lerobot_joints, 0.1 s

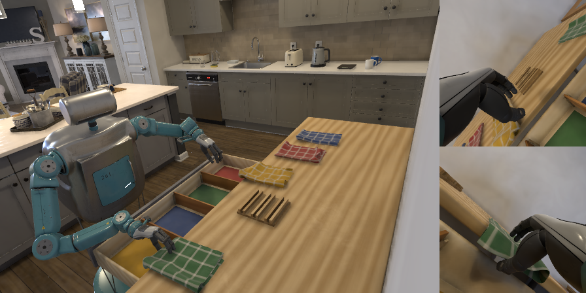R joints 37 30 -52 108 -36 -57 74, 610 -139 857, 72 0 -70, 70 -1 72, 61, tips 15 8 125, 21 86 126, 5 82 126. L joints 33 61 -9 133 43 -71 31, 525 302 993, 39 0 -92, -90 20 -38, 36, tips 15 -22 124, 21 -72 125, 4 -72 125. Torso joints 235. Base. Camera 1274 -601 1616, -56 71 -43, 81 57 -11
{"right_j1.pos": 36.8, "right_j2.pos": 29.8, "right_j3.pos": -52.1, "right_j4.pos": 108.3, "right_j5.pos": -36.1, "right_j6.pos": -57.3, "right_j7.pos": 74.0, "right_grip.pos": 64, "right_thumb_x.pos": 15.2, "right_thumb_y.pos": 7.9, "right_thumb_z.pos": 124.7, "right_index_x.pos": 21.2, "right_index_y.pos": 85.7, "right_index_z.pos": 125.8, "right_middle_x.pos": 4.5, "right_middle_y.pos": 82.1, "right_middle_z.pos": 125.7, "left_j1.pos": 33.4, "left_j2.pos": 60.7, "left_j3.pos": -9.4, "left_j4.pos": 132.7, "left_j5.pos": 42.8, "left_j6.pos": -70.8, "left_j7.pos": 31.4, "left_grip.pos": 37, "left_thumb_x.pos": 15.1, "left_thumb_y.pos": -21.5, "left_thumb_z.pos": 124.2, "left_index_x.pos": 21.1, "left_index_y.pos": -72.3, "left_index_z.pos": 125.1, "left_middle_x.pos": 4.3, "left_middle_y.pos": -72.4, "left_middle_z.pos": 124.8, "t1.pos": 235.1, "forward.pos": 0.0, "left.pos": 0.0, "turn_left.pos": 0.0}

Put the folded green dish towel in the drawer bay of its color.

{"right_j1.pos": 36.8, "right_j2.pos": 29.9, "right_j3.pos": -52.0, "right_j4.pos": 108.9, "right_j5.pos": -35.7, "right_j6.pos": -57.7, "right_j7.pos": 73.6, "right_grip.pos": 57, "right_thumb_x.pos": 15.2, "right_thumb_y.pos": 10.9, "right_thumb_z.pos": 124.7, "right_index_x.pos": 21.2, "right_index_y.pos": 82.8, "right_index_z.pos": 125.8, "right_middle_x.pos": 4.6, "right_middle_y.pos": 76.7, "right_middle_z.pos": 125.7, "left_j1.pos": 33.4, "left_j2.pos": 60.7, "left_j3.pos": -9.4, "left_j4.pos": 132.7, "left_j5.pos": 42.9, "left_j6.pos": -70.7, "left_j7.pos": 31.4, "left_grip.pos": 38, "left_thumb_x.pos": 15.0, "left_thumb_y.pos": -21.3, "left_thumb_z.pos": 124.1, "left_index_x.pos": 21.6, "left_index_y.pos": -72.4, "left_index_z.pos": 125.1, "left_middle_x.pos": 4.4, "left_middle_y.pos": -72.0, "left_middle_z.pos": 124.7, "t1.pos": 235.1, "forward.pos": -0.1, "left.pos": 0.0, "turn_left.pos": 0.0}
